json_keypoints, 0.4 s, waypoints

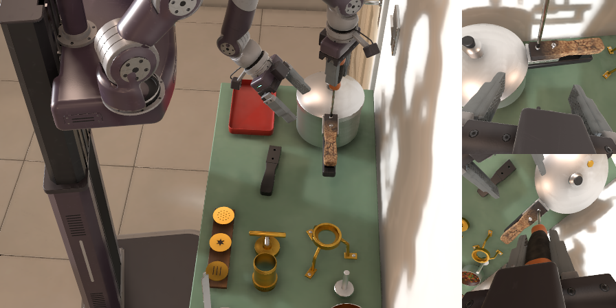R 516 -44 293, 0 0 -100, 67 74 0, 30. L 434 -11 177, 66 -35 -67, -47 -88 -1, 94. Base. Camera 185 -1315 1534, 4 65 -76, 100 -9 -2
{"right": {"points": [516.6, -44.3, 413.4, 499.6, -63.1, 293.5, 533.3, -25.8, 293.4]}, "left": {"points": [355.5, 30.5, 257.1, 407.4, -61.3, 176.2, 461.0, 39.3, 176.9]}, "base": [0.0, 0.0, 0.000]}

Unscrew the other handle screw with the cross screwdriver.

{"right": {"points": [515.8, -45.2, 420.3, 495.5, -49.1, 300.4, 535.5, -41.2, 300.3]}, "left": {"points": [355.4, 30.3, 257.3, 407.3, -61.4, 176.4, 461.0, 39.2, 177.1]}, "base": [0.1, -0.1, 0.000]}
